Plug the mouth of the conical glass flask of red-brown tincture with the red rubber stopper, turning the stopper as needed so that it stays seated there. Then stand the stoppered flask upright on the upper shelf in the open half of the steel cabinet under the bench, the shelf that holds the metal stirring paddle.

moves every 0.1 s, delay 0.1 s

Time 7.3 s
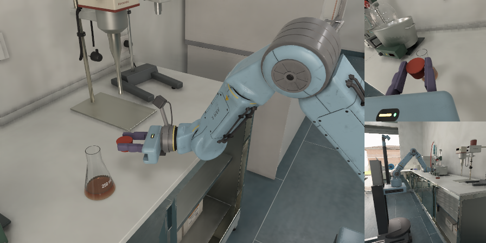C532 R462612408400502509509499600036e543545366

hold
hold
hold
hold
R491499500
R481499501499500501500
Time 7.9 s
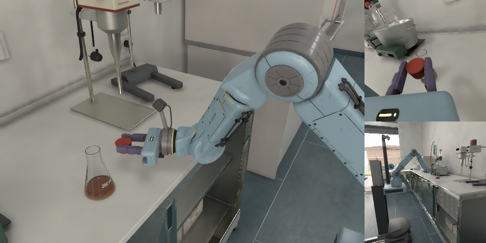C532 R461612408400501509509499600036e543546366

R476499502
R475498502
R475498502
R475499502499500500500
R479499502
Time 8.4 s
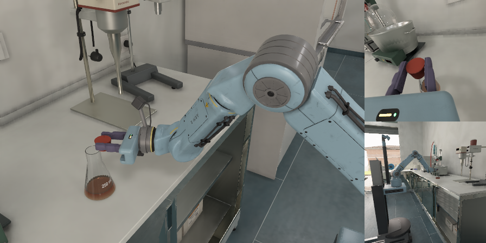C532 R447611410400500509509501600036e538551366

R483498502
R491499501500500501500
hold
hold
hold
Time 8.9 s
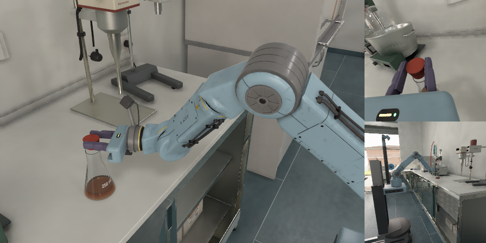C532 R442611410400499509509501600036e536554366

hold
R499503500500500499500
R499506500
R500507500
R500506500
R500505500
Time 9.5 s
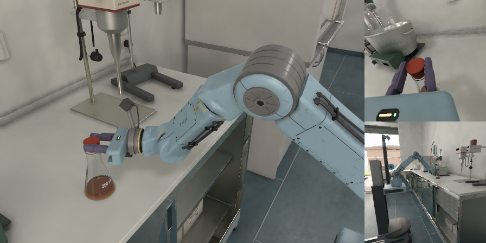C532 R442614410400500509509501600036e535555367

R500506500
hold
hold
R500506501500500499507
R500506502500500499510
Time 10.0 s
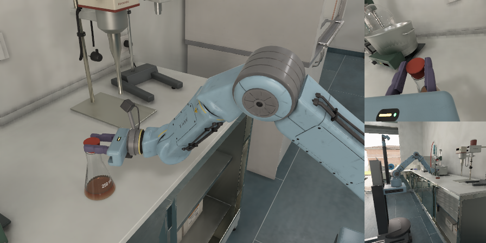C532 R442613410400499509509501600036e535555367

R500505502500500498505
R500499502501500499515
R500498503
R500501503500500500519
R500504502499500498500
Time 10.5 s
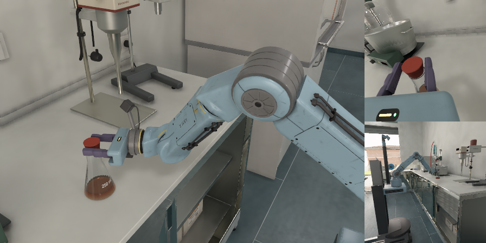C532 R442615412400500509509501600060e535556368

R499508501500500494500
R498512500500500491500
R498515500500500490497
R498515500499500490500
R498513500499500491495
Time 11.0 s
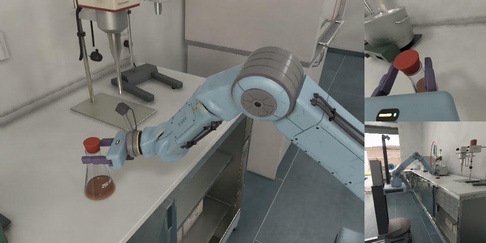C532 R441621412402516509509500600057e535556368

R499509499500500494500
R500507497500500497500
hold
R500501499
hold
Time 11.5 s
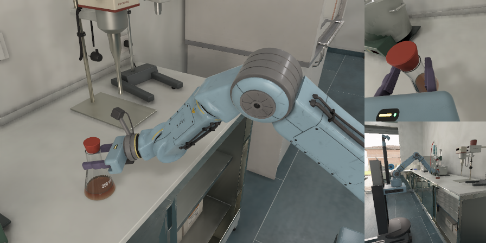C532 R441624411403521509509500600052e534556367

hold
R500500499500500500492
R499500498500500500486
R499500498
hold
hold
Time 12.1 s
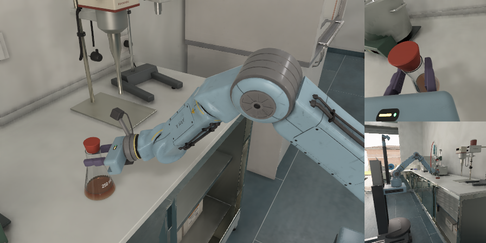C532 R441625410403521509509500600038e534556367

R500500499500500500495
hold
R500500500500500500495
R500500500500500500490
R500500500500500500490
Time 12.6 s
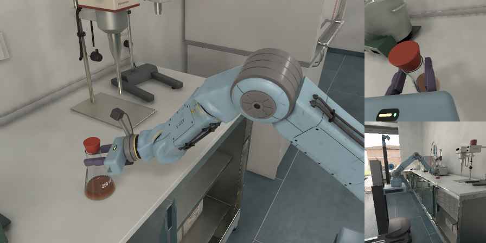C532 R441625410403521509509500600036e534556367

R500499500500500500490
R500494500
R501488500
R501481500
R500479500
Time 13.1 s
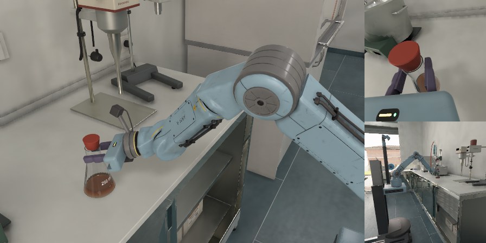C532 R441620410403522509509500600036e536553367

R500481500
R500488500
R500494500
hold
hold
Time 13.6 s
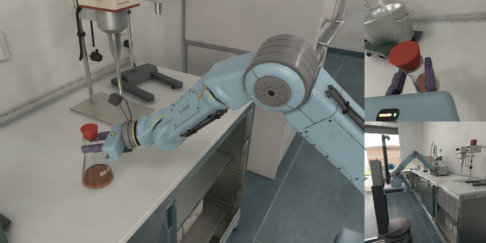C532 R441615410403521509509500600036e539550366

hold
B500500497
B500500487
B500500472
B500500458
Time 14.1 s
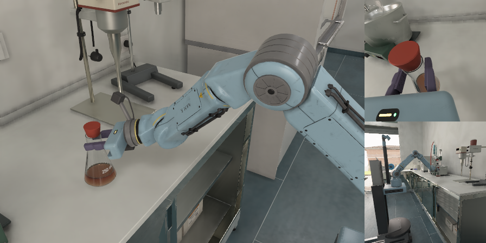C532 R444615417403521513513500599036e540550369

B500500446
B500500438
B500500431
B500500428
B500500428
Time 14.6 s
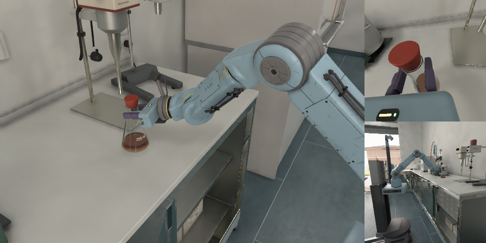C532 R468615459409521535536500593036e550550389

B500500431
B500500435
B500500445
B500500457
B500500469
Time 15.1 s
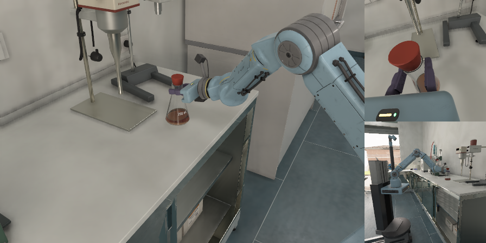C532 R499615491419521555556500583036e563550405

B500500483
hold
hold
hold
hold
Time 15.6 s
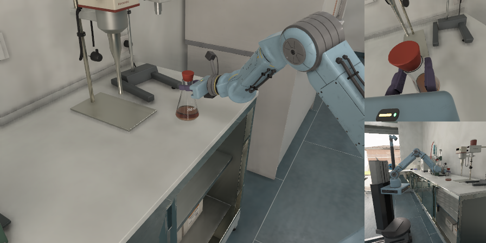C532 R503615494421521557558500581036e565550407

R506499498
R512499495500501500500
R520498493
R525498490500502500500
R534498488500502500500
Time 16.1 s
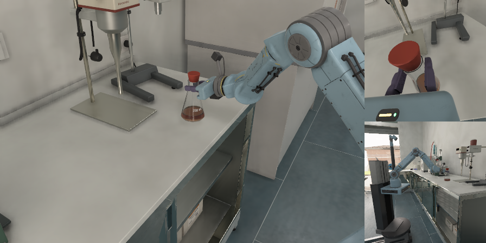C532 R512614491422522559560499580036e568546405

R539498486500502501500
R545499484500503500500
R550500483500504500500
R552502484500503500500
R551506487500503500500
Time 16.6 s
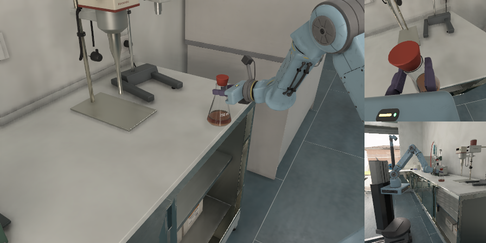C532 R536614483425521563564500577036e579538401

R551511491500503500500
R549516495500503500500
R544522500500503500500
R537526505500503500500
R531531511500503500500
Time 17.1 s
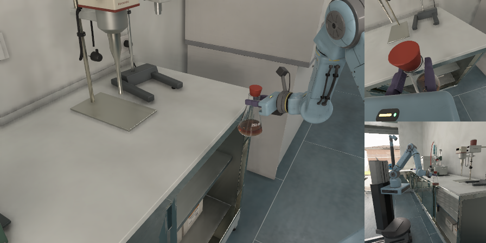C532 R561624481429521567569499573036e586540410

R527537516500503500500
R521541521500503500500
R517544524499504500500
R512544528499504500500
R507542529500503500500
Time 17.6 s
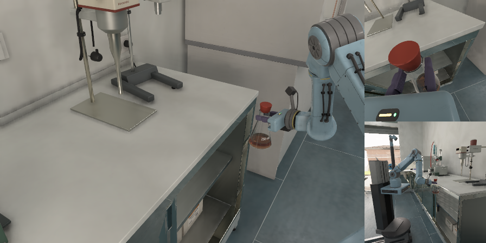C532 R572646492433522571573500568036e586560429

R500537528500503500500
R495530526500503500500
R491522522
R490516518500502500500
R491508512e491512502
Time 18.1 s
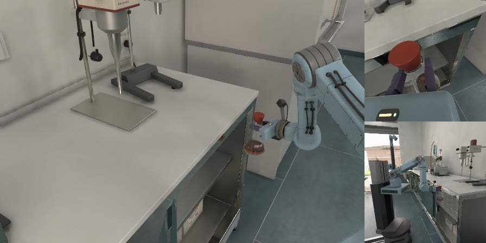C532 R570661506437521574576499565036e584577438

R492504507
hold
R499500501
hold
hold
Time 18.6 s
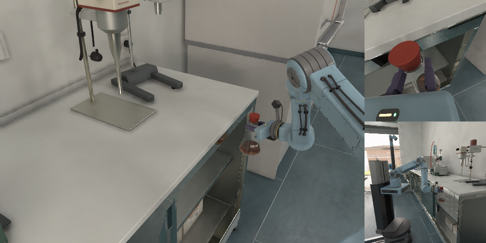C532 R568663508437521575576499565036e582579438

R500500500
R500504500e500504500
R500510500e500511500
R500516500e500516500
R500520500e500520501
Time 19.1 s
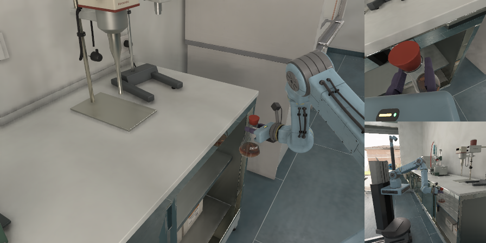C532 R568667508437521575576499565036e582583438

R500522500e500521501
R500522500e500521501
R500519499e500519500
R500518499e500518499
R500520500e500520500
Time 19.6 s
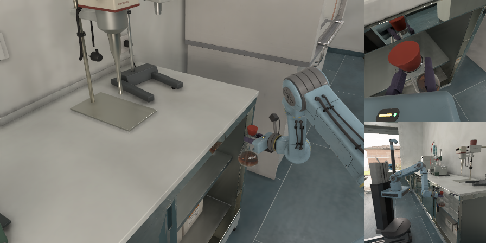C532 R568679508437521575576499565036e582594439

R500520500e501520500
R501520500e501520500
R501520500e500521500
R500519500e500519500
R500518500e500518499
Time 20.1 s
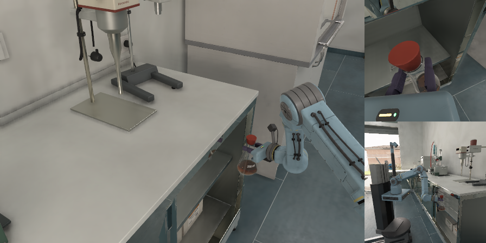C532 R568690508437521575576499565036e582606439

R500520500e500520500
R500519500e500519500
R500518500e500518500
R500517500e500518499
R500519500e500519499
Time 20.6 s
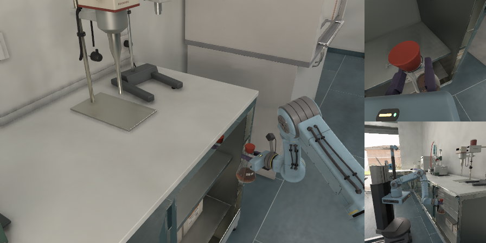C532 R568701508437521575576499565036e582616439

R500521499e500520500
R500519499e500519500
R500516500e501517499
R500512500e501513498
R500506500e500507498
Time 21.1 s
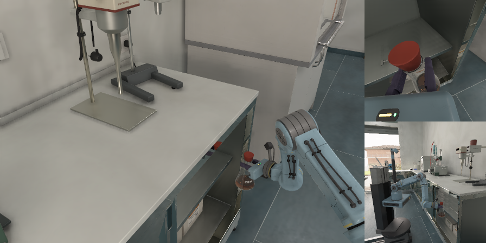C532 R568710508437521575576499565036e582626438

hold
hold
hold
hold
hold
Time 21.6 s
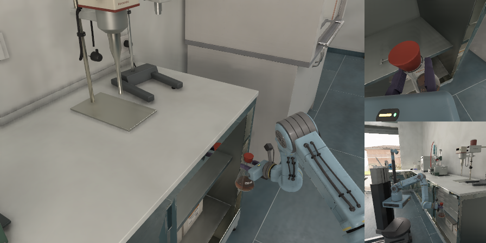C532 R568711508437521575576499565036e582626438

R497500503
R494501507
R490501512499500501500
R486501516
R482501521
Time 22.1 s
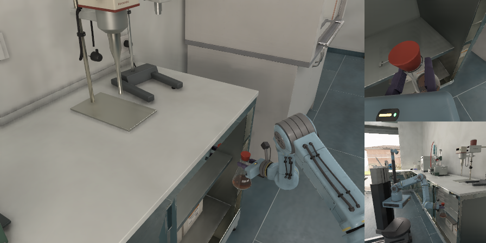C532 R564711513437521575576500565036e581628438

R478502524
R477501526
R476501527
R476502528
R476501528
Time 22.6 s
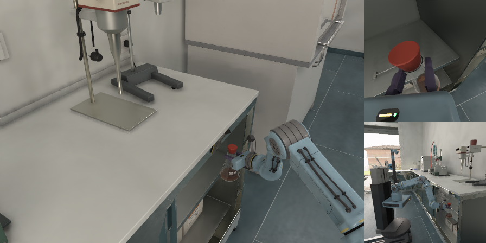C532 R551712528437521574576500565036e578636440

R476501527
R477501527
R479501526
R480501524
R481501521
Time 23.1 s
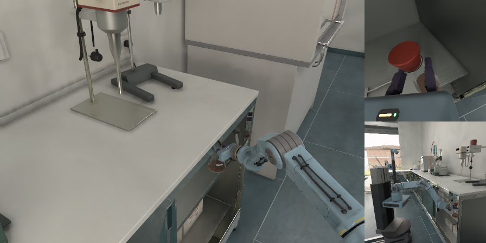C532 R538713542437521575576500565036e578648443

R482501520
R485502518
R487504516
R491507512
R494511508
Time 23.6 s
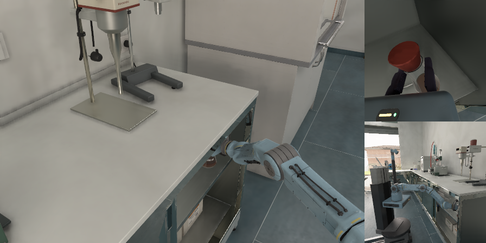C532 R530716551437522575576500565036e579662445

R497511504
R499510501
R500508500
R500506500
R500505500
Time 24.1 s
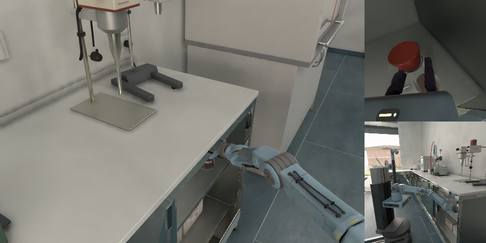C532 R529720553437521575576500565036e580669446

hold
hold
R501504500499500500510
R501503500
R502502500
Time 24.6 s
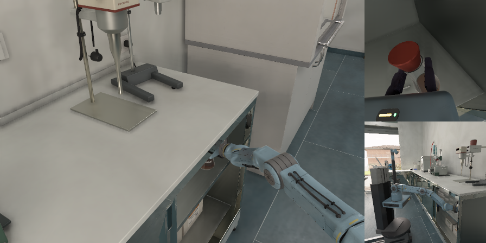C532 R529720553437522574576501565043e580669446

R502498501500500500521
R506498501
R510500499500500500514
R515500491e495480499
R518500483
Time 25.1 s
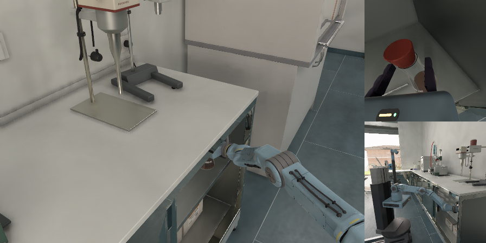C532 R534720551437521574576501565067e580665446

R521498476
R525498472500500500503
R528495468
R530493465
R531492463
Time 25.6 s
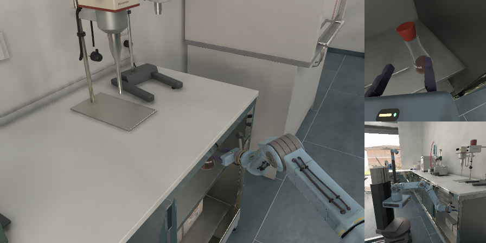C532 R548718535437521574576501565070e579645443

R530493464e500472493
R525494472
R516496480
R509499490
R502500497
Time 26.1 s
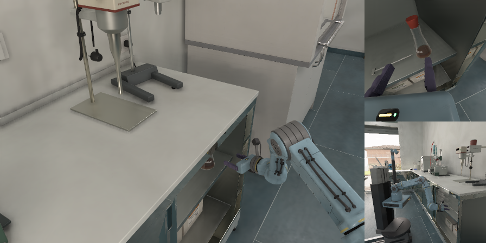C532 R559715522437521574576501565070e580635441

hold
hold
hold
hold
hold
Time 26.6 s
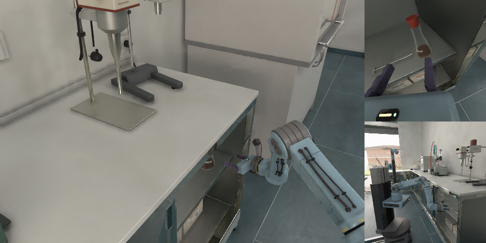C532 R559715522437521574576501565070e580635441

hold
hold
hold
hold
hold
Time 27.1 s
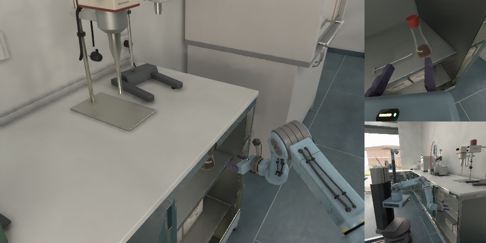C532 R559715522437521574576501565070e580635441

done
